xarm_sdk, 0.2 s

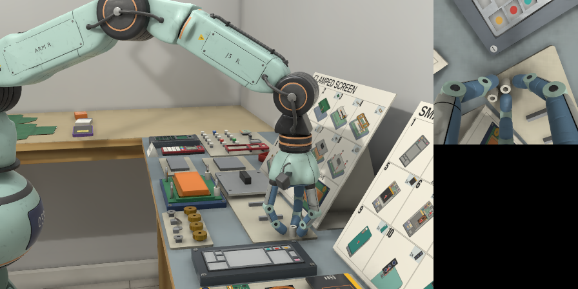R 566 -300 24, 0 0 -100, -47 88 0, 23, tips 0 -20 146, 17 10 147, -17 10 146. Base. Camera 250 -1191 410, 18 95 -24, 98 -19 -1
arm.set_servo_cartesian([566.1, -299.9, 24.5, -179.9, 0.0, -151.8])
arm.set_gripper_position(139)
arm.move_thumb(0.0, -19.7, 146.4)
arm.move_index(16.7, 9.5, 146.5)
arm.move_middle(-17.1, 10.3, 146.3)
base.move(0.0, 0.0, 0.0)

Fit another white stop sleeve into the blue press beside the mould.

arm.set_servo_cartesian([566.2, -299.9, 24.9, -179.9, 0.1, -151.8])
arm.set_gripper_position(87)
arm.move_thumb(0.0, -14.7, 146.4)
arm.move_index(12.7, 7.6, 146.5)
arm.move_middle(-13.1, 7.3, 146.3)
base.move(0.0, -0.1, 0.0)
